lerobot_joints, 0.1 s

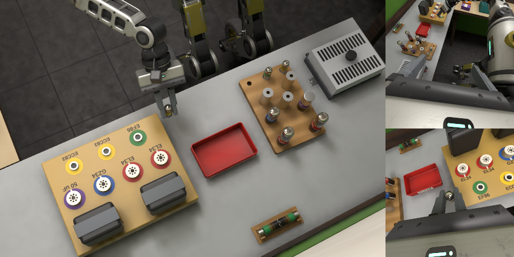R joints 88 89 -87 122 -118 60 47, 465 -393 931, 67 -7 -74, -10 -100 0, 20. L joints 64 60 -4 130 -49 89 -6, 258 157 1147, 13 -80 -59, -99 -10 -8, 110. Torso joints 324. Base. Camera 857 -545 1989, -29 17 -94, 41 91 4
{"right_j1.pos": 88.2, "right_j2.pos": 89.2, "right_j3.pos": -86.6, "right_j4.pos": 122.4, "right_j5.pos": -118.4, "right_j6.pos": 59.6, "right_j7.pos": 46.6, "right_grip.pos": 18, "left_j1.pos": 64.1, "left_j2.pos": 60.5, "left_j3.pos": -4.3, "left_j4.pos": 130.2, "left_j5.pos": -48.7, "left_j6.pos": 89.5, "left_j7.pos": -5.7, "left_grip.pos": 100, "t1.pos": 324.5, "forward.pos": 0.0, "left.pos": 0.0, "turn_left.pos": 0.0}

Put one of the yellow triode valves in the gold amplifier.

{"right_j1.pos": 87.4, "right_j2.pos": 92.6, "right_j3.pos": -85.1, "right_j4.pos": 113.7, "right_j5.pos": -110.6, "right_j6.pos": 54.9, "right_j7.pos": 33.0, "right_grip.pos": 0, "left_j1.pos": 64.1, "left_j2.pos": 60.5, "left_j3.pos": -4.3, "left_j4.pos": 130.2, "left_j5.pos": -48.7, "left_j6.pos": 89.5, "left_j7.pos": -5.7, "left_grip.pos": 100, "t1.pos": 324.5, "forward.pos": -0.1, "left.pos": 0.0, "turn_left.pos": 0.0}
